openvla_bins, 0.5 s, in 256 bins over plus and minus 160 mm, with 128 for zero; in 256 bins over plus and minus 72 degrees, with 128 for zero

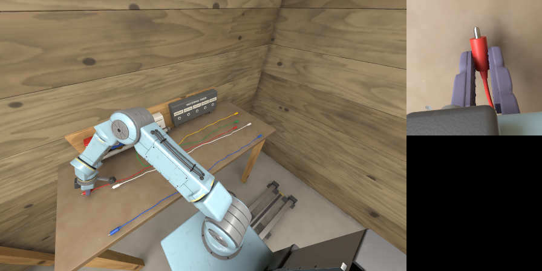R -540 265 637, -38 80 47, -48 -61 63, 13. Base. Camera 665, 0 -72 -69

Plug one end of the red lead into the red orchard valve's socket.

131 90 126 128 164 162 0 128 128 128
